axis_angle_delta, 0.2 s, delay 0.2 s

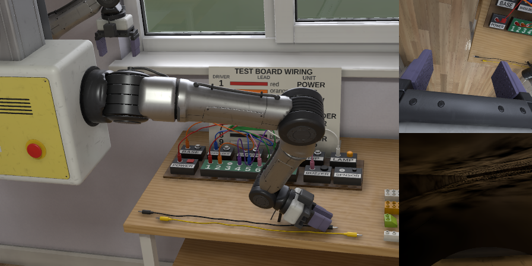R 266 -627 22, 0 -88 -47, 100 0 0, 19. L 506 -7 399, 0 0 -100, 0 -100 0, 94. Base. Camera -1072 -758 974, 85 28 -45, 27 -96 -9

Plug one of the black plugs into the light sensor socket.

right rotation: 0.90 0.38 0.21 0.1; gripper: 0.0
left position: 0.0 0.0 0.0
base: 0.0 0.0 0.0
